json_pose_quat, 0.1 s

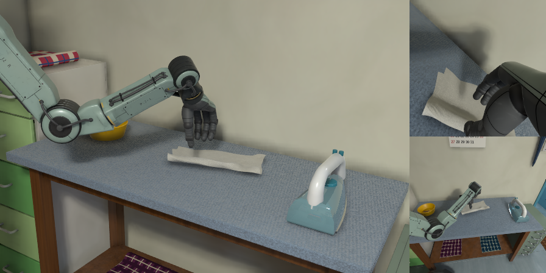R 545 -385 85, 2 -1 -100, 99 16 2, 46, tips 19 24 148, 27 89 150, 5 89 150, -16 89 146. Camera -582 -1088 560, 81 48 -33, 52 -85 2
{"arm": {"position": [0.545, -0.385, 0.085], "rotation": [0.011, 0.650, 0.760, 0.004], "gripper": 0.046, "thumb": [0.019, 0.024, 0.148], "index": [0.027, 0.089, 0.150], "middle": [0.005, 0.089, 0.150], "ring": [-0.016, 0.089, 0.146]}}

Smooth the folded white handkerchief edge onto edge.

{"arm": {"position": [0.529, -0.354, 0.057], "rotation": [0.002, 0.612, 0.791, 0.000], "ring": [-0.016, 0.089, 0.145]}}
